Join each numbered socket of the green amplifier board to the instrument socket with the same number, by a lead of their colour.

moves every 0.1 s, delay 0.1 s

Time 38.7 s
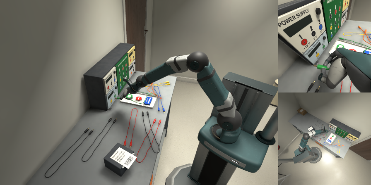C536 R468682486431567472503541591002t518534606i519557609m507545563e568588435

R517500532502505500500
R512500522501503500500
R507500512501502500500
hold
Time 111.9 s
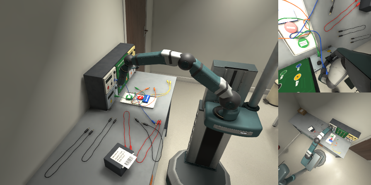C536 R461670524461556573478571433003t518534606i518558608m507545562e566606473

R491500503t501509496i502492496
R490500503t501511495i502490494
R490500503500500501500t501512494i502489493
R491500503t501514493i502487492
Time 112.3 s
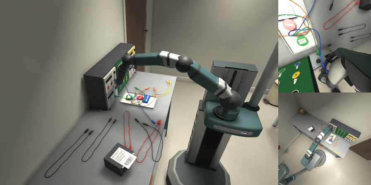C536 R457670525461556573478571433002t518534606i519558608m507545562e564610474

R495501502500500500500t501515492i502486491
Rt501517491i501485491
R498500501
hold
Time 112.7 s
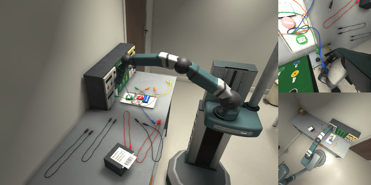C536 R456670526460556573478571433002t518534606i518558608m507545562e562613474

hold
hold
hold
R500501500
R501501500t500512494i502489494
